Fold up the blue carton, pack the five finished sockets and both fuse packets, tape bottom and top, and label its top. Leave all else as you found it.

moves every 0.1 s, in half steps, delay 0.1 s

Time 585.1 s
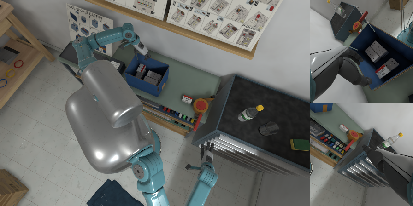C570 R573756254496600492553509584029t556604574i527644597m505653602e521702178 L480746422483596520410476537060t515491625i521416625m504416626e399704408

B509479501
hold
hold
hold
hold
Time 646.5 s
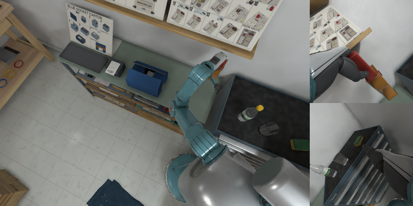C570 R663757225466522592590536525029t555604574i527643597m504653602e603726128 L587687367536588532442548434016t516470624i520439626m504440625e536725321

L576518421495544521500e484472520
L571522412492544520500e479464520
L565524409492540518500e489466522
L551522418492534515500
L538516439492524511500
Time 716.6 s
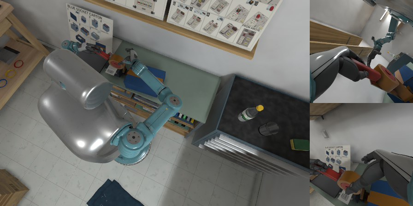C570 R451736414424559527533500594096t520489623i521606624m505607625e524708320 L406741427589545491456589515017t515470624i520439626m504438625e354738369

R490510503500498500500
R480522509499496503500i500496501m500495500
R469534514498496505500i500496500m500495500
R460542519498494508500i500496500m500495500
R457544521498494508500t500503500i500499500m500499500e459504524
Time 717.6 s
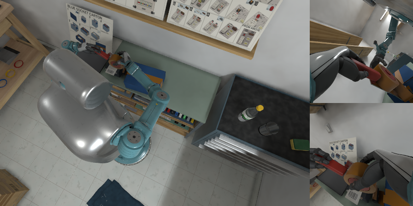C570 R435751420419554521527504596077t515502625i521594626m505596625e509712327 L406741427589545491456589515017t515470624i520439626m504438625e354738369

R482512505m500501500
R490506503
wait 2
Rt500501500i500499500
Rt500505500i500495500m500495500
Rt500505500i500495500
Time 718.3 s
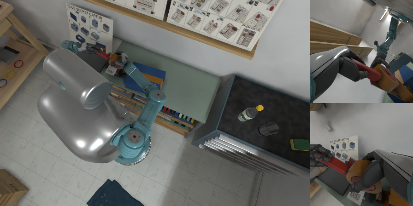C570 R432754421418554521527504596084t515497624i521597625m504597625e505714328 L406741427589545491456589515017t515470624i520439626m504438625e354738369

Rt500505500i500495500m500495500
Rt500505500i500495500m500495500
Rt500505500i500494500m500495500
Rt500505500i500495500m500495500
Rt500505500i500495500m500495500
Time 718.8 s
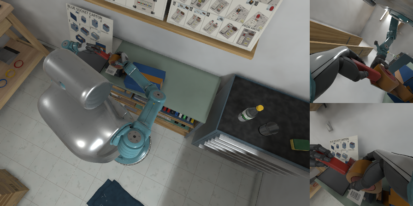C570 R432754421418554521527504596068t515505624i521588625m504589625e505714328 L406741427589545491456589515017t515470624i520439626m504438625e354738369

Rt500504500i500495500m500495500
Rt500504500i500495500m500495500
Rt500504500i500495500m500495500
Rt500504500i500495500m500495500
Rt500504500i500495500m500495500
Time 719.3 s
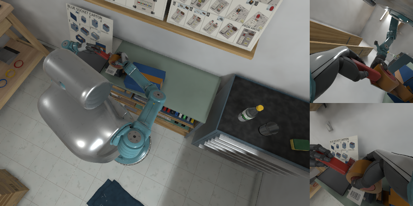C570 R432754421418554521527504596054t515511624i521581625m504581625e505714328 L406741427589545491456589515017t515470624i520439626m504438625e354738369

Rt500499500i500499500m499500500
Rt501512499i500493499m500497499
Rt501524496i500486498m500493498
Rt502531493i499481496m500490497
hold
Rt502531493i499479496m500488498
hold
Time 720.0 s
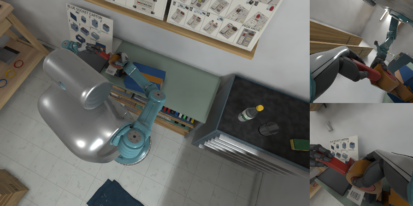C570 R432754421418554521527504596048t515515624i521578625m504579625e505714328 L406741427589545491456589515017t515470624i521439626m504438625e354738369

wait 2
L500500500500500500500t501481494i500516494m500509496
Lt500494499i500505499m500503499
Lt500501500i500499500m500499500
Lt500501500i499499500m500499500
Lt500502499i499498499m500498499
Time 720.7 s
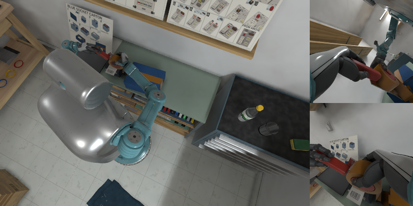C570 R432754421419554521527504596048t515515624i521577625m504578626e505714328 L406741427588546491456588515019t515472624i521438626m503437626e354738369

Lt500502500i499498500m500498500
Lt500505500i500492500m500494500
Lt500507500i500489499m501492500
Lt500505500i501492499
Lt500502500i501497500
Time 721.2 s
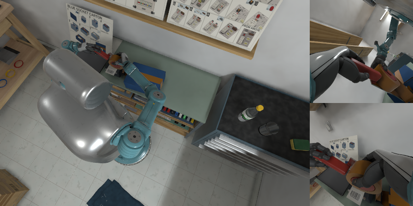C570 R432754421419554521527504596048t514515624i521577625m504578626e504714328 L406741427589545491456589515032t515477624i520430626m503431625e354738369

Lm500499500
L503502501498502508500i500501500
L505502502495506516500
L508502502494510523500e476478519
L508504502492512527500
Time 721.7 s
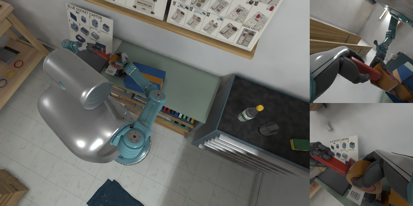C570 R432754421418554521527504596048t514515624i521577625m504578626e505714328 L407741427586550489452587514037t515479624i521427625m504428625e353737370

L505504502493510524500
L505502502493508517500
L503500501498504508500
Rt505531493m501488497
L500500500501500502500
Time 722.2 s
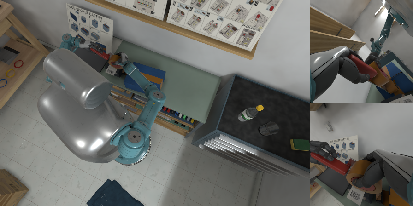C570 R432754421418554521527504596048t514515624i521577625m504578626e505714328 L408743427575563479439578514037t515479624i521428625m504428625e349732375

hold
L500500500500500500500
Lt501495500i500505500m500505500
hold
Li500505500m500505500
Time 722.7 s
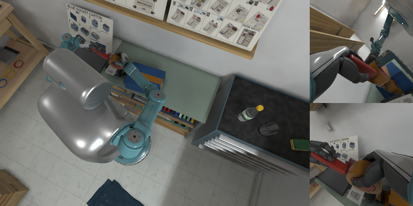C570 R432754421418554521527504596048t514515624i521577625m504578626e505714328 L408743427575563479438577514032t515477624i521430625m504430625e349732375

Lt500496500i500505500m500505500
Li500505500m500505500
Lt500496500i500505500m500505500
Lt500496500i500505500m500505500
Lt500501500i500505500m500501500
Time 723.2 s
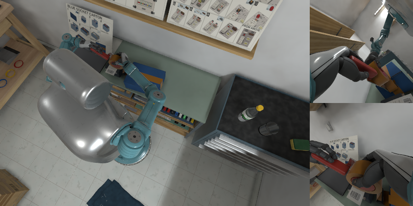C570 R432754421419554521527504596048t514515624i521577625m504578626e505714328 L408743427575563479438578514020t515472624i521437626m504437626e349732375

Lt500494499i500504499m500502499
Lt502481494i499510496m500506497
Lt503471489i499516493m500509496
Lt503471489i499517493m501509496
Lt503471489i499519493m501511496
Lt503472489i499519492
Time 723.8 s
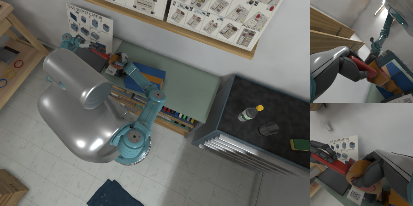C570 R432754421419554521527504596048t515515624i521577625m504578626e504714328 L408743427575563479438578514016t515470624i521439625m504438625e349732375

hold
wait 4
L500500500499500498500
L500500500498500496500
L500502500496500493500
L499502498498500492500
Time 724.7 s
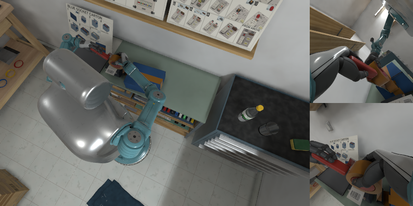C570 R432754421419554521527504596048t515515624i521577625m504578626e505714328 L408743427576562479440579514016t515470624i519439625m504438626e349732375

L499500498498500492500
L500500500497500495500
L502500499498500496500
hold
hold
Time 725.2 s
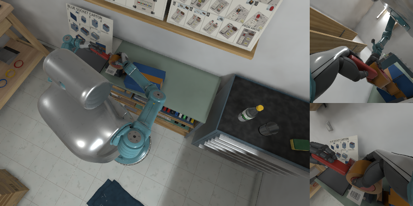C570 R432754421419554521527504596048t515515624i521577625m504578626e505714328 L408743427578558478444582513016t515470624i519439625m504438626e351733375

Rt504530493i500481496m500489497
Rt502515498i500491499m500495499
Rt500499500i499500500m501500500
Ri500501500m500501500
Rt500499500i500502500m500502500
Rt501499500i500502500m500502500
Rt501497500i500503500m500503500
Rt501492500i500508500m500508500
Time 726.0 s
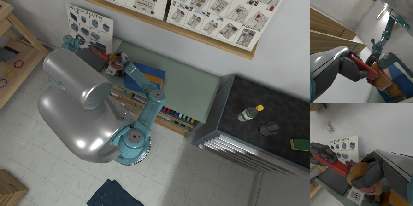C570 R432753421418554521527504596053t514512624i521580626m504580626e505714328 L408743427578558478443581513016t515469624i519439625m504438626e351733375

Rt500490500i501511500m500511500
hold
R500500500t500496500
hold
Lm500512494
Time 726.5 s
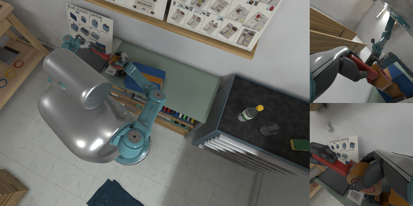C570 R432753421418554521527504596075t515501625i521591626m504592626e505714328 L408743427578558478443581513016t515469624i519439625m504438626e350733375

R504496498
R512492496
R524484494
R536476490502498499500
R550468487503494494500e552478488
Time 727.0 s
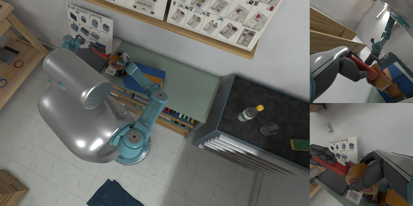C570 R435751420419554521527504596075t515501625i521591626m504592626e507713328 L408743427578558478443581513016t515469624i519439625m503438626e350733375

R561462483506490486500e562466485
R567462478511486478500e565460481
R568470470516480471500e567448480
R563488462520476465500
R558502455519474460500
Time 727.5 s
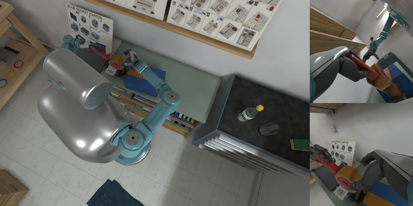C570 R452743414427567518515490598075t515501625i521591626m504592626e523704323 L408743427578558478443581513016t515469624i519439625m503438626e350733375

R553514451519474460500
R552520449519474460500
R550520449519474463500
R547518452518476466500
R537516462514480472500
